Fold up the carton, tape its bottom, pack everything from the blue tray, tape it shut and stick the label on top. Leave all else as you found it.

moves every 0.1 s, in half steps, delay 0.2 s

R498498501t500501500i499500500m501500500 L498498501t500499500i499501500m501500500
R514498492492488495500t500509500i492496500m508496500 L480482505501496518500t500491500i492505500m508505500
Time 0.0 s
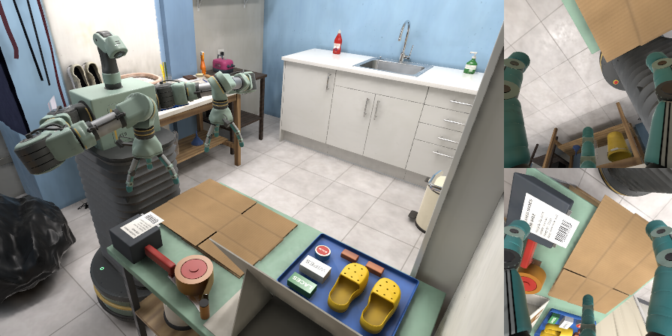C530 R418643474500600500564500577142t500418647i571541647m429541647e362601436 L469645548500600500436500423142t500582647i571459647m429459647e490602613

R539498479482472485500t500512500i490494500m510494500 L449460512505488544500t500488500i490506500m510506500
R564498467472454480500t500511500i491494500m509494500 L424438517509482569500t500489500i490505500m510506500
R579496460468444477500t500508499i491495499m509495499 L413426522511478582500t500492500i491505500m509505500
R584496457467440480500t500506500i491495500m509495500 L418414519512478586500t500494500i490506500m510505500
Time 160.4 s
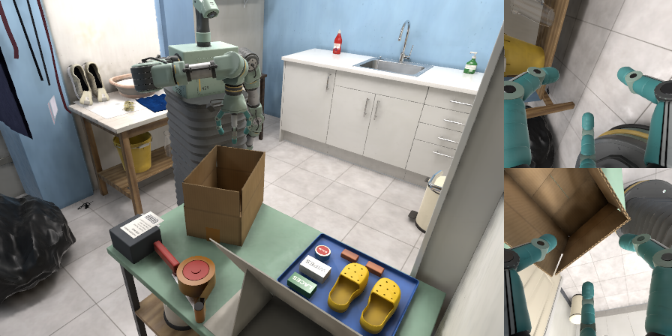C530 R483622517499600500493500600084t500449646i544525647m456525646e413572512 L458775746446561558584543533080t500548647i541476646m458476646e503672694

B507505495
B511511492
B515516488
B520521485
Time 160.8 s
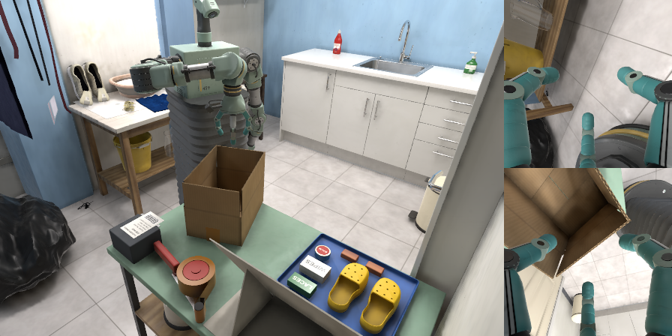C530 R483622516500600501495499600084t500449646i544525647m456525646e414572514 L462774746447561559585542532080t500548647i541476646m458476646e507672694

B525525481
B529529478
B532532475
B536536472
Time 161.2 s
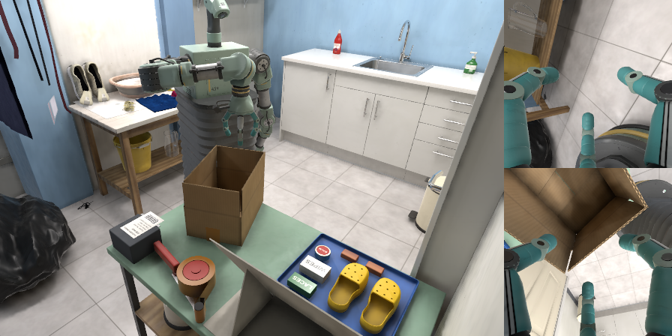C530 R490622512500600501499499600084t500449646i544525647m456525646e420572513 L479775743450561562586542528080t500548647i541476646m458476646e520672690

B539539469
B543543467
B546546465
B549548463
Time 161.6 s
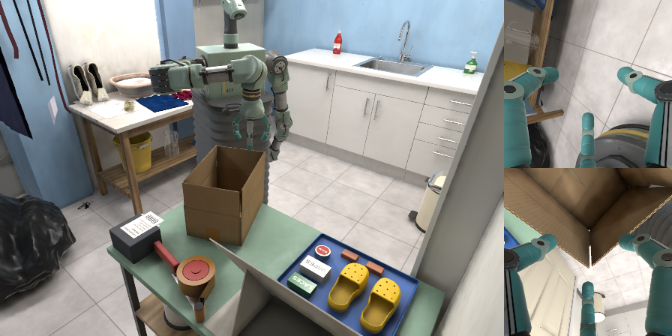C530 R500622504500600501507499600084t500449646i544525647m456525646e430572511 L508775735455561565588542521080t500548647i541476646m458476646e543672679

B551550461
B553552460
B554553458
B555554458
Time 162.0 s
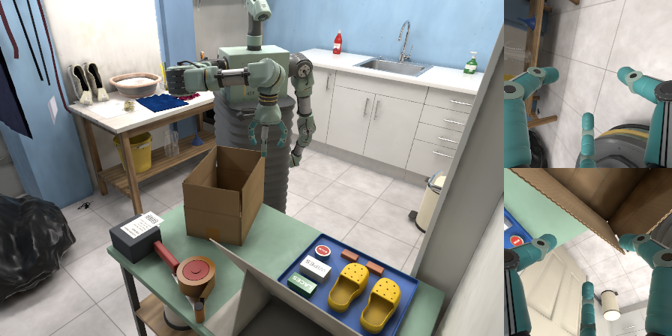C530 R513622492500600501518499598084t500449646i544525647m456525646e443572507 L545775721462561570590542511080t500548647i541476646m458476646e573672662

B556554457
B556555457
B556555457
B556555458
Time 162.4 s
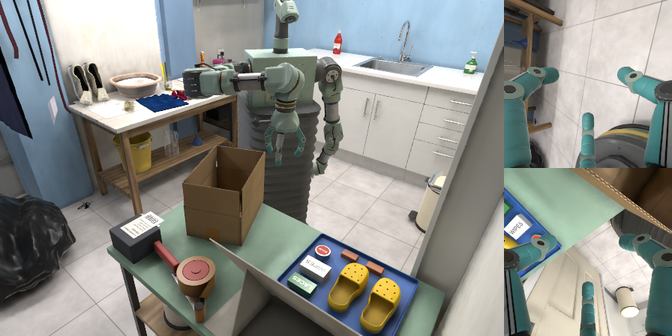C530 R525622477500600501529499596084t500449646i544525647m456525646e457572500 L584775701471561574590543501080t500548647i541476646m458476646e605672639

B555554458
B554552459
B552551460
B550549462
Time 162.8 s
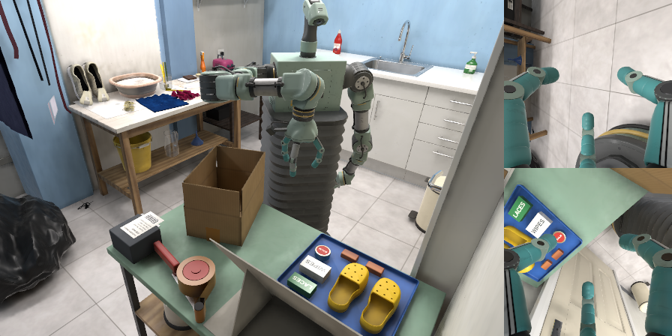C530 R536622461500600501541499591084t500449646i544525647m456525646e471572492 L621775676480561577590543490080t500548647i541476646m458476646e635672612

B547547463
B545544466
B541541468
B538538471
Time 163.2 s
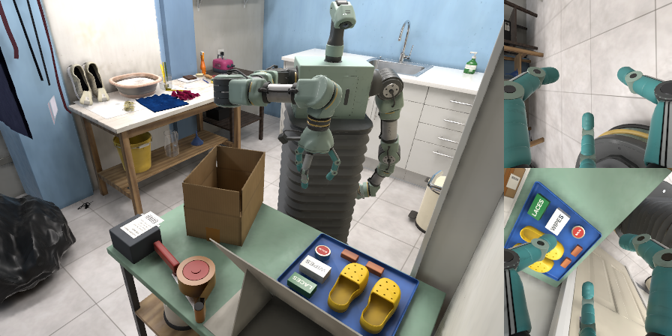C530 R543622446500600501550499586084t500449646i544525647m456525646e482572483 L651775650488561579588543480080t500548647i541476646m458476646e658672584

B534535473
B531531476
B527527479
B523523483
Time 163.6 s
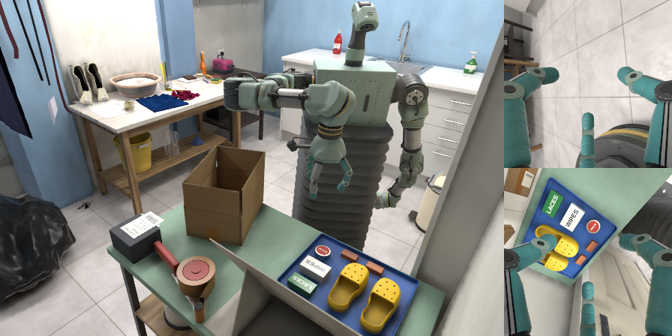C530 R548622433500600501557499582084t500449646i544525647m456525646e490572475 L672775628495561579586543473080t500548647i541476646m458476646e674672561

B518519486
B513514489
B509509493
B505504497
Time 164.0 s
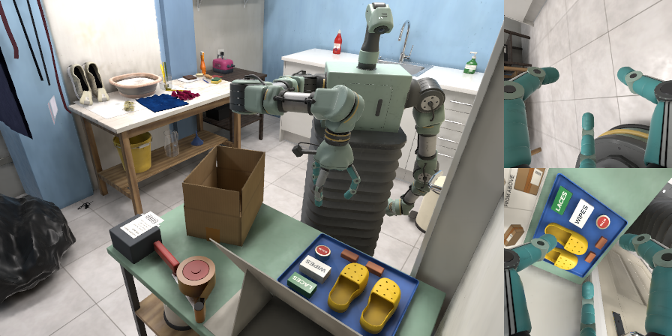C530 R550622426500600501561499579084t500449646i544525647m456525646e495572470 L683775614499561579585543469080t500548647i541476646m458476646e683672546

hold
hold
hold
hold
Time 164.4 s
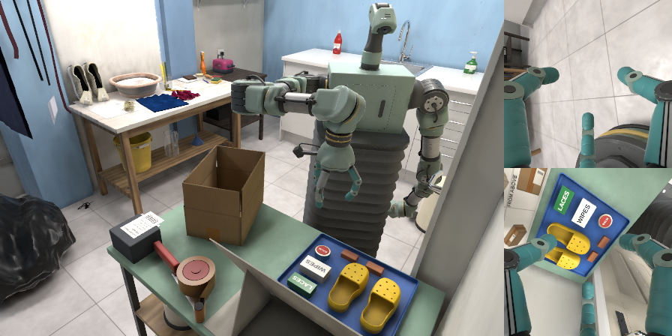C530 R550622425500600501562499579084t500449646i544525647m456525646e496572469 L685775612499561579585542468080t500548647i541476646m458476646e685672543

hold
R494546494t500494500i505503500m495503500
R487596487t500486500i512507500m488507500
R480638482500502500500m488507500
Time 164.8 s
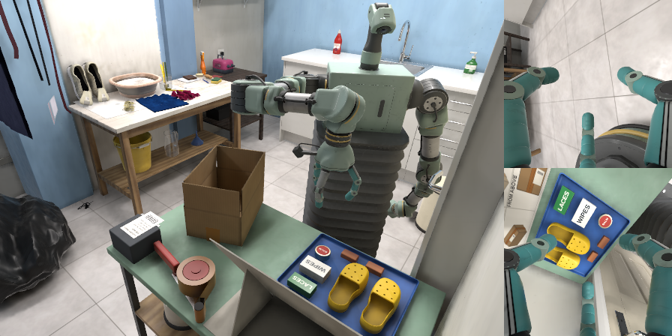C530 R550622424500600501562499579085t500449646i544525647m456525646e496572469 L685775612499561579585542468080t500548647i541476646m458476646e685672543

R478648478
R478648478
R481648479497502499500
R481650479
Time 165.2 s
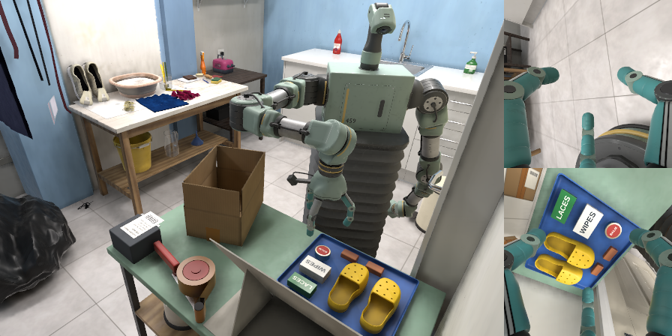C530 R547644421500600501562499578111t500436646i555532647m445532647e495583468 L685774612499561579585542468080t500548647i541476646m458476646e685672543

R483648480498502501500
R487636487498502501500
R492620495
R496594500
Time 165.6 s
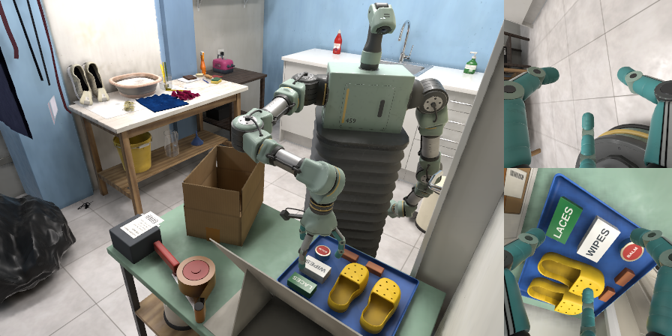C530 R544669417500600501563499578112t500436646i555532647m444532646e496599468 L685775612499561579585542468080t500548647i541476646m458476646e685672543

R499570503t500502500i499499500m502499500
R502540499
R504518500t500507500i497498500m504498500
R505514501t500513501i490494500m510494500
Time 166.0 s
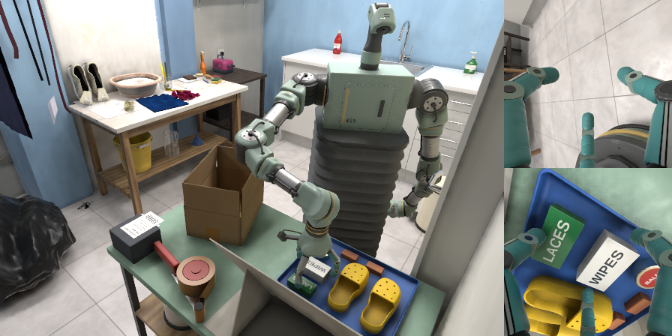C530 R543684416500600500564500577111t500436646i555532647m445532646e499610468 L685775612499561579585542468080t500548647i541476646m458476646e685672543

Rt500512501i490494500m511494500
Ri490494500m511494500
Rt500509501i496498500m501500500
Rt500509501i500501500
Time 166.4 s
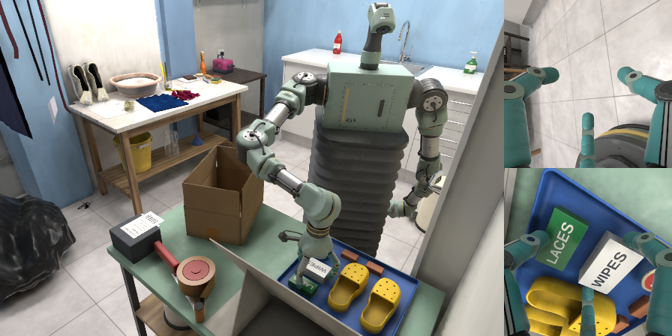C530 R543684415498600498564503577095t500441646i547527647m453527646e499610468 L685775612499561579585542468080t500548647i541476646m458476646e685672542

Rt500511501m499501500
Rt500502501i495498500m506497500
Rt500507501i488494499m513493499
Rt500513501i481490498m519489498
